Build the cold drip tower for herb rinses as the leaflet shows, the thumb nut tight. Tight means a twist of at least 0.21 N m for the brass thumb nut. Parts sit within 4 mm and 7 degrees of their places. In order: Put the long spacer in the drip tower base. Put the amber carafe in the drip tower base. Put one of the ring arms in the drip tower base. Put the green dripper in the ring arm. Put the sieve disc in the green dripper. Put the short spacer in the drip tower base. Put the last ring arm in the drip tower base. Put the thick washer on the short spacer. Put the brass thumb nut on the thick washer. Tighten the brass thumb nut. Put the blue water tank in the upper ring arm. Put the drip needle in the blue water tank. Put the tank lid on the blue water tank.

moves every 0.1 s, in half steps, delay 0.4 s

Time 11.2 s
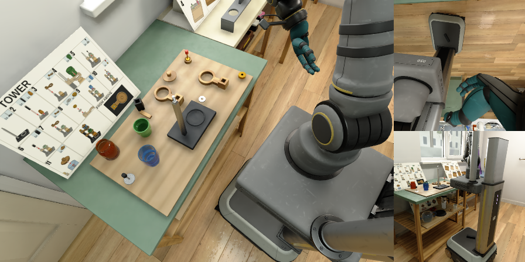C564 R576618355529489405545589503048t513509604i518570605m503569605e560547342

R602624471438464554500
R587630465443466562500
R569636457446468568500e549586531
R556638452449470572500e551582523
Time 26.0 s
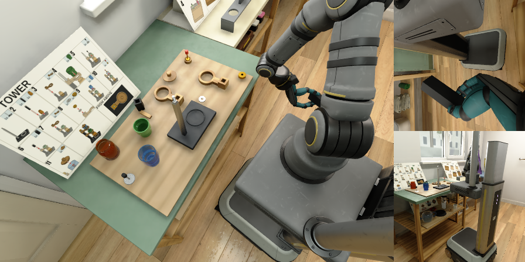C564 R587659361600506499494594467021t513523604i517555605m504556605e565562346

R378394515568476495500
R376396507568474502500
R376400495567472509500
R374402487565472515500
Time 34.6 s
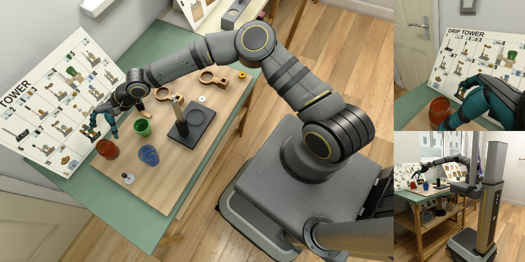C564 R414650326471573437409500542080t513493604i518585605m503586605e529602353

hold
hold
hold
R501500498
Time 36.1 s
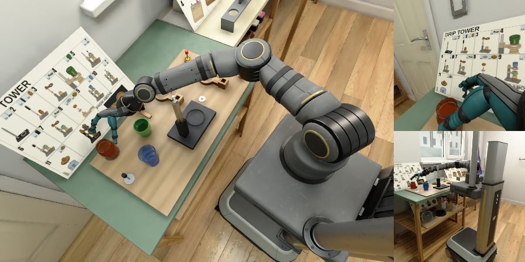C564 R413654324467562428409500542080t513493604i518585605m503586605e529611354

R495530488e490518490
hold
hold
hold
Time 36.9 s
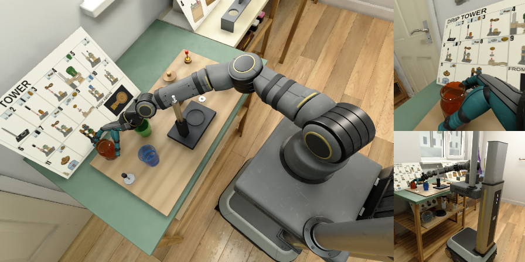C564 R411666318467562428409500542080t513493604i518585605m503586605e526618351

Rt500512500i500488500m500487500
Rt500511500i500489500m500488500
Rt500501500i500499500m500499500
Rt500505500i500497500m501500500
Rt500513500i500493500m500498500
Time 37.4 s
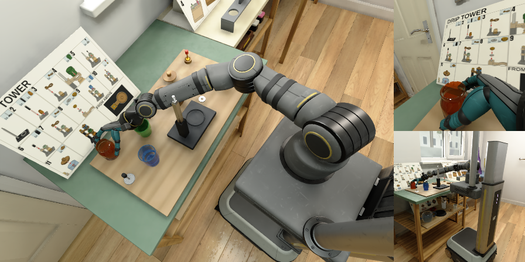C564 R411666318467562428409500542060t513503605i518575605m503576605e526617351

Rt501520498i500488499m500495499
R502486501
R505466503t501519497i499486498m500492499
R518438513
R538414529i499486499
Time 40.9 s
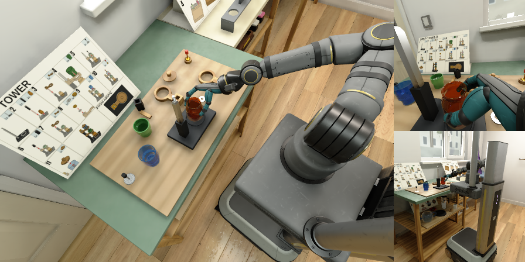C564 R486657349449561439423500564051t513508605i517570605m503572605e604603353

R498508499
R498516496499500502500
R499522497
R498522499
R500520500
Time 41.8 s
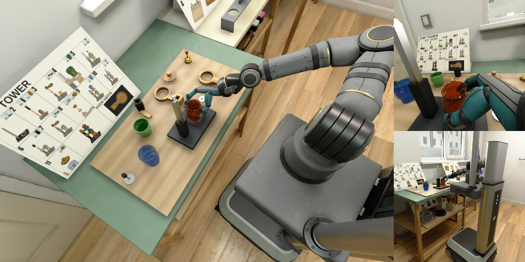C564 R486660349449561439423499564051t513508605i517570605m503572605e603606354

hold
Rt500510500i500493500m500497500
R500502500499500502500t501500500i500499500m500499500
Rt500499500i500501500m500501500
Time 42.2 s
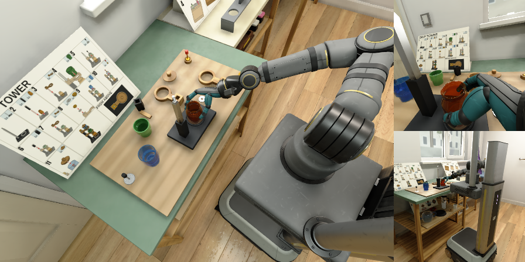C564 R486662349449561439423499564051t513508604i517570605m503572605e603606354

Rt500499500i500502500m500502500
Rt499499500i500502500m500503500
R501498503t499498500i500503500m500503500
R509486512t499492500i500508500m500508500
R518472529501500498500t500491500i500509500m500508500
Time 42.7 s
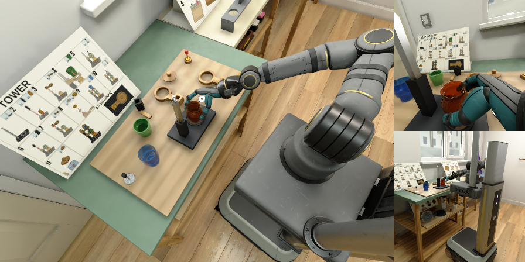C564 R486662349448560439423499564055t513505604i518572605m503573605e604607354

R521460552506498494500
R512458572512494491500t500497500
R478484586522490483500
R439512589531486474500
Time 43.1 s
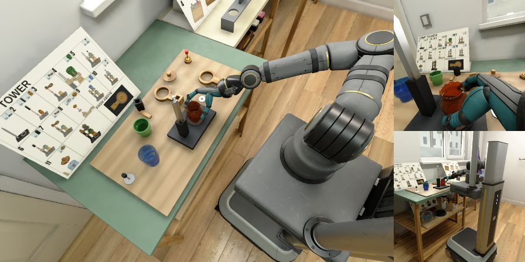C564 R487660351449560439423499564068t513499605i518579606m503580605e606609352

R412528580539484469500
R405530568543484470500e364448555
R422526543536486477500e389462535
R446524522527492486500e420470518
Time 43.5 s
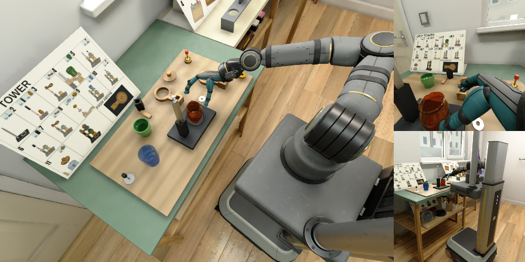C564 R486657364458571444420500560074t513496605i518582605m503582605e601607356

R470518508
hold
R495502501503500499500
hold
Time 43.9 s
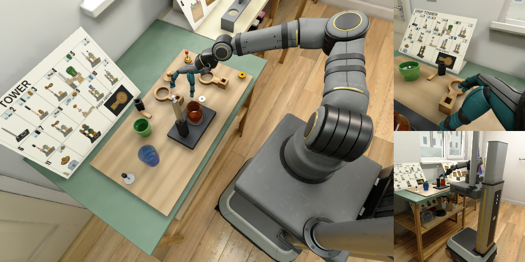C564 R473663373474586457415500552074t513496605i518582605m503582605e581600363

R500500500
hold
hold
hold
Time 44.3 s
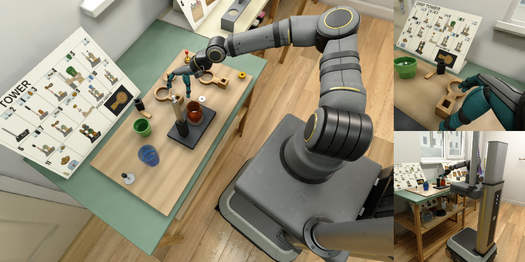C564 R471664373475588459415500552074t513496605i518582605m503582605e578599364

R501500498
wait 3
R497512494
R492524486
R489532482
R489530482
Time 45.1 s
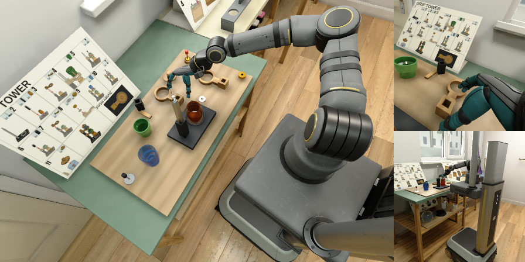C564 R471664373475588460415500552074t513496605i518582605m503582605e579598364

R494520487
R497510494
hold
Rm500500501
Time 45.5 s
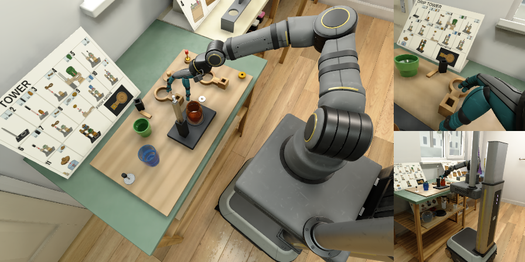C564 R470668371475588459415500552074t513496605i518582605m503582605e576598364

hold
hold
Rt500505500i500495500m500493501
Rt500511500i500489500m500488501
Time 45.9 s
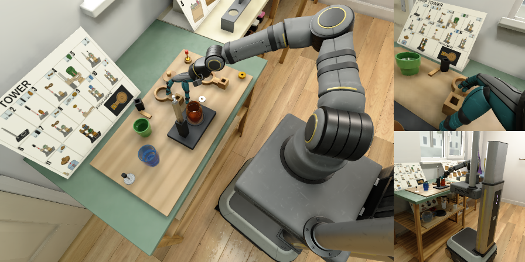C564 R469669370474588460415499552074t513496605i518582605m504583604e575598364

Rt500511500i500489500m500487501
Rt500510500i500489500m499488501
Rt500510500i500489500m499502500
Rt500511500i500489500
Rt500510500i500488500
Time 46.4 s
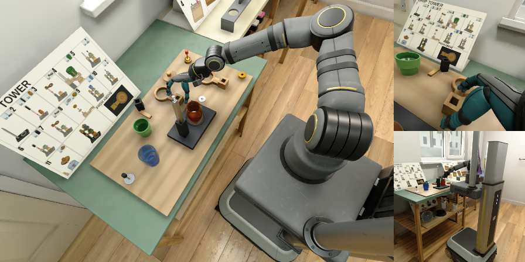C564 R469669370474588460415498552058t513504605i518573606m505578605e575598364

Rt500510500i500494500
Rt500509500i500494500
Rt500502499i500496499m499498500
Rt501509497i500491497m499494500
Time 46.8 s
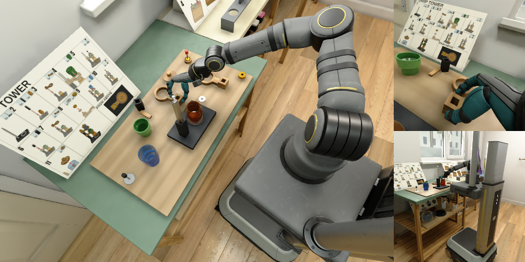C564 R469669370474588460415499552041t513516605i518561606m505577605e575598364

Rt502516495i499486496m499491500
R500492500t502519495i499487496
R498470499499502497500t502520495i499487496m499491500
R494436503498510499500t502520495i500485496
R486400504498524499500t502513497i500488497m500499500e490402473
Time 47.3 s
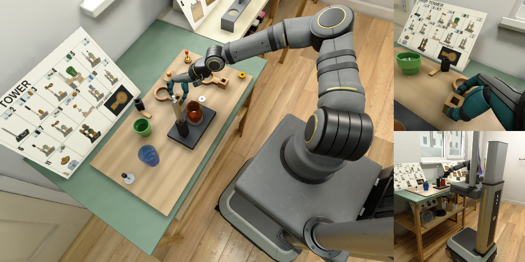C564 R469669370474588460415499552037t513517605i518557605m505577604e575598364

R481376505498538499500t501506499i500490498m500503501e477364452
R476360505500548500500t502507499e464344426
R478356499500556500500t502509498i499488497m500501500
R485360486500564500500t503513497i499487496m500499499
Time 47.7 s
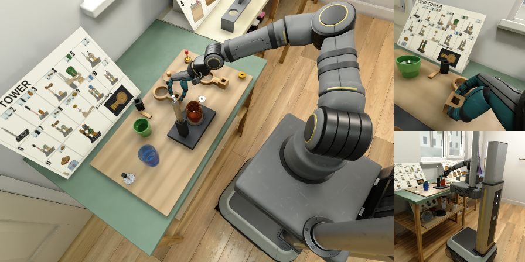C564 R469663370473588460417500555031t512520604i518559606m504568605e575590362

R494374471500570500500t503515496i499486496m500498499
R504392458500574500500t503517496i499485496m500498500e454384328
R512410447500576500500t503519495i499484495m500498500e462416330
R521426440500578500500e469444334
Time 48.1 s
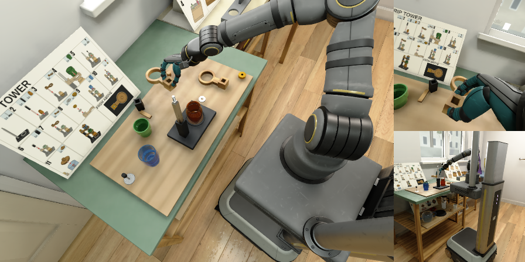C564 R465640371464588469436500577033t512519604i518558606m504570605e568562346

R526440432500578500500t503520495i499481495m500497500e469466334
R532452426500578500500e471486340
R534454418500578500500e477500360
R535454412500578500500
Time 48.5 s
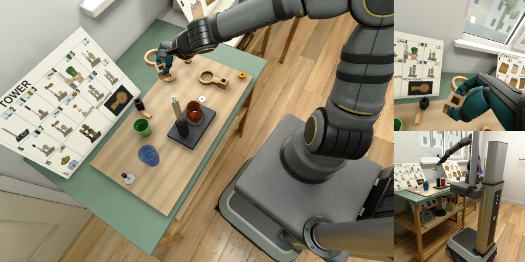C564 R465621364454588487474500596031t512520604i518558606m504568605e561545317

R536450403499570497500
R536448398499556497500
R532458405499540497500
R523480428498524499500
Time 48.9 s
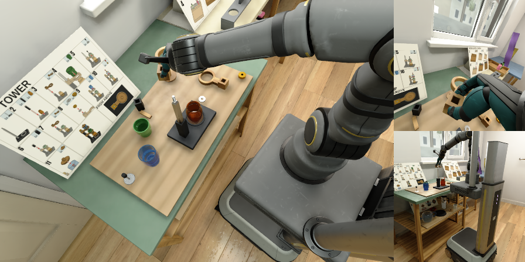C564 R470613352452587510520500598029t512521604i518559606m504565605e557544292

R514498455
hold
Rt503515496i499482494m500501500
Rt503509498i500486496m500503500
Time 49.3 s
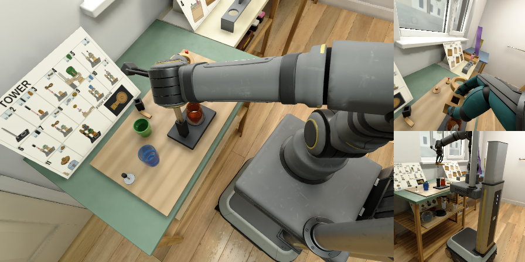C564 R476605336458587524549500587029t512521604i518559607m504565605e559546280

Rt503507498i500487496m500504500
Ri500488497
Rt502510498
Rt501511498i499490497
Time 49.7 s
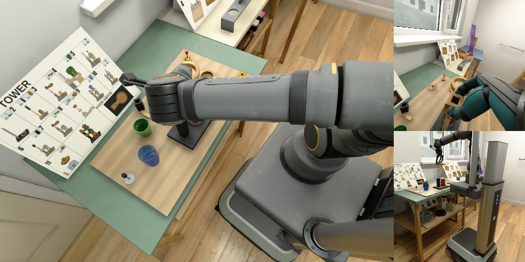C564 R477605332459588525552500585029t512520604i517559606m504566605e559547279

hold
R500498504
hold
hold
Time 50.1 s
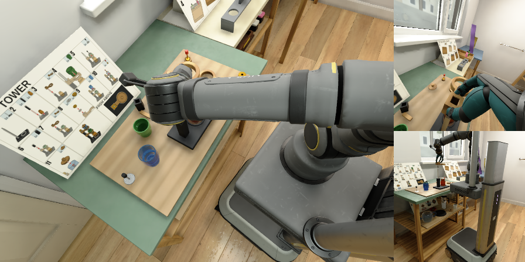C564 R477605332459588525552500585033t513518604i518557606m504569605e559547279

hold
R501512503500504496500
R500524504500508493500
R498534503500508493500e473502507
R499540502
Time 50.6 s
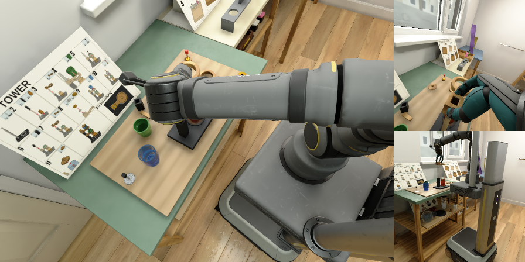C564 R477605332459588525552500585033t513518604i518557606m504569605e559547280

R501544503
R501546503
R499554502t502512498i500489497
R500562500t502514497i500488497m500499500
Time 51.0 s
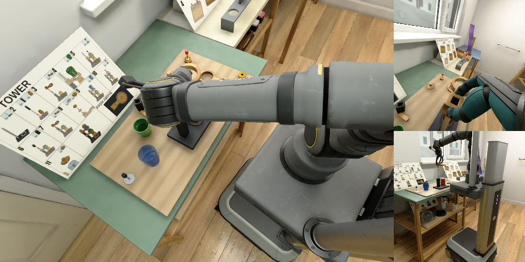C564 R477609333463589526555498583033t513518604i518557606m504569605e555547280

R500576500t502516496i499486496m500498500
R502588501t502518496i499485496m500497500e459524471
R501590503t503519495i499483495
R502582504t503521494i499482494m500497499
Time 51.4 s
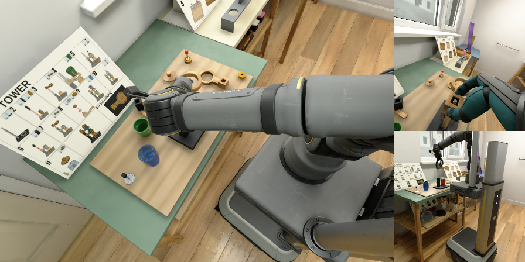C564 R477618333463589526555498583033t513518604i518557606m504569605e551549277

R502564504m500498500
R502544504
R502524504
R501510503
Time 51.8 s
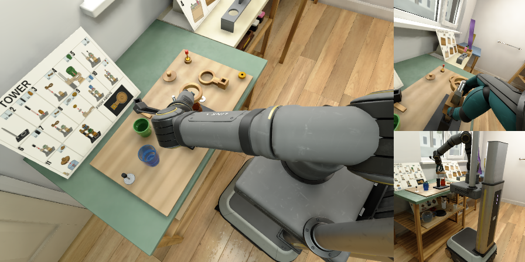C564 R477632333463589527555498583030t512519604i518558606m504567605e544554271

hold
hold
hold
Rt502510498i500491498
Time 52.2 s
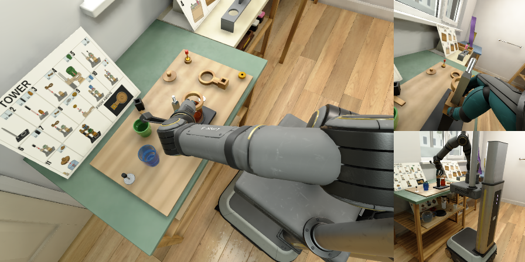C564 R477640333463589526555498583030t512519604i517558606m504565605e541556269

Rt500499500i500499500
Ri500501500m500501500
Rt500499500i500502500m500502500
Rt500499500i500502500m500503500
R502496501t500498500i500503500m500504500
R515482495t500491500i500511499m500509500
R530468492499496497500t500486500i500516499m500514501
R549462519494478490500t500483500i500519499m500517501e568450554
R559466557489458482500t501483500i500514500m500515500
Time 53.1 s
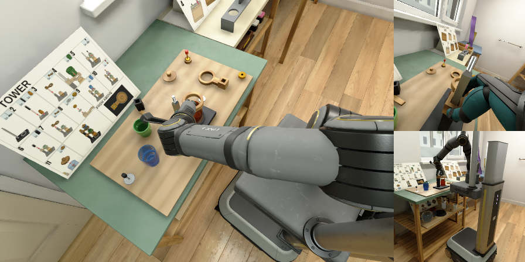C564 R477640333463589526555498583035t512516604i518560606m504567605e541556269

R562480589487442474500i500509500
R556492599488434470500i500505500m500503500
R535498595492430470500t500499500m500499500
R514498587496428475500m500497500
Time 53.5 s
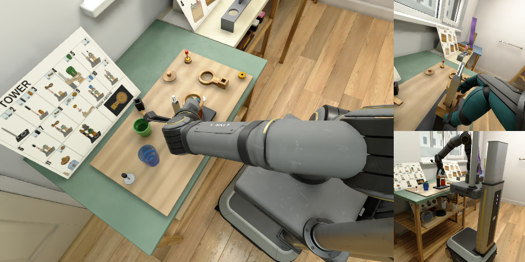C564 R483634333464591523549498587066t512502605i518578605m504583606e551549276

R486496573500426484500
R460494560501424491500
R434494545501422498500
R417496535501422503500
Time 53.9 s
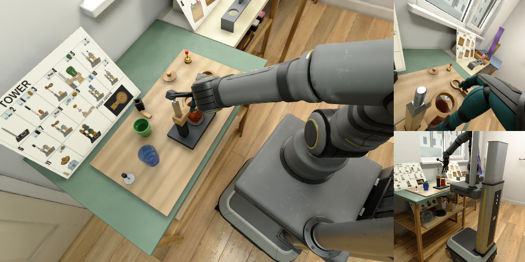C564 R491633348475597504512499599080t513493604i518585605m504588605e559544290

R401502523498422508500
R390510515493424512500
R383522502487428518500
R382538489480432523500
